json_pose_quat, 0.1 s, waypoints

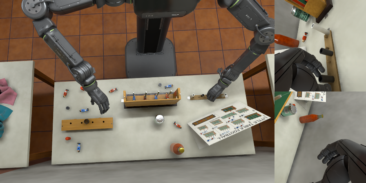R 503 -319 987, 50 -28 -82, 50 87 0, 51, tips 12 8 104, 18 71 105, 3 71 105, -10 71 103, -23 73 92. L 425 341 677, 30 17 -94, -50 87 0, 24, tips 13 -21 105, 18 -58 105, 4 -57 105, -10 -58 102, -23 -62 92. Base. Camera 649 -140 1946, -21 1 -98, 5 100 0
{"right": {"position": [0.503, -0.319, 0.987], "rotation": [0.289, 0.248, 0.922, -0.075], "gripper": 0.051, "thumb": [0.012, 0.008, 0.104], "index": [0.018, 0.071, 0.105], "middle": [0.003, 0.071, 0.105], "ring": [-0.010, 0.071, 0.103], "little": [-0.023, 0.073, 0.092]}, "left": {"position": [0.425, 0.341, 0.677], "rotation": [0.167, -0.256, 0.951, 0.044], "gripper": 0.024, "thumb": [0.013, -0.021, 0.105], "index": [0.018, -0.058, 0.105], "middle": [0.004, -0.057, 0.105], "ring": [-0.010, -0.058, 0.102], "little": [-0.023, -0.062, 0.092]}, "base": [0.000, 0.000, 0.000]}

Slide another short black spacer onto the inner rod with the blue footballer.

{"right": {"position": [0.503, -0.319, 0.988], "rotation": [0.288, 0.246, 0.923, -0.076], "thumb": [0.013, 0.007, 0.104]}, "left": {"position": [0.425, 0.341, 0.675], "rotation": [0.166, -0.253, 0.952, 0.039], "gripper": 0.016, "thumb": [0.012, -0.025, 0.104], "index": [0.018, -0.054, 0.105], "middle": [0.004, -0.052, 0.105], "ring": [-0.010, -0.054, 0.102], "little": [-0.023, -0.058, 0.092]}}
